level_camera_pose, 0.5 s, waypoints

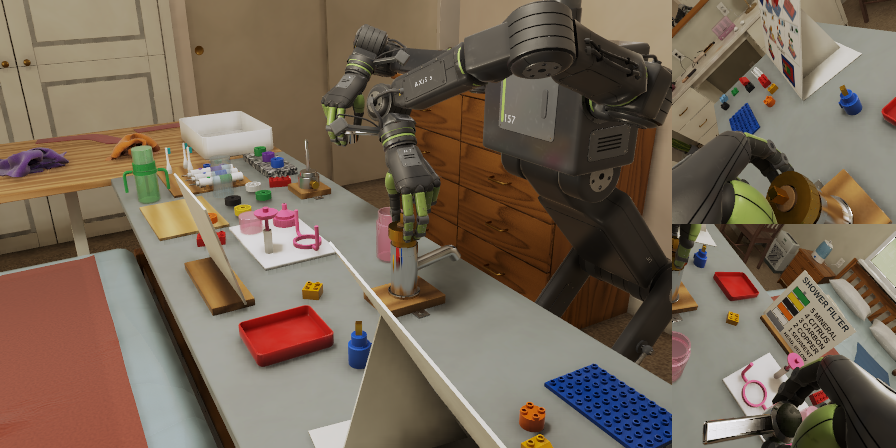R 13 324 1319, -1 100 0, -66 -1 -75, 30, tips 16 23 124, 24 68 125, 7 68 125, -10 43 56, -22 42 50. L 104 400 972, 0 100 0, -30 0 95, 45, tips 17 -16 125, 24 -77 125, 6 -76 125, -10 -43 56, -22 -41 51. Base. Camera 546, -1 37 93, 100 4 0
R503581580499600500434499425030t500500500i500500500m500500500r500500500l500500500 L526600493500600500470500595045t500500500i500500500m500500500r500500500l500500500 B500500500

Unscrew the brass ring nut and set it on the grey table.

R503581580499600500434499425015t503527492i497486495m499487496l501499501 L526600493501600500438501579030t503465490i498518496m500518494
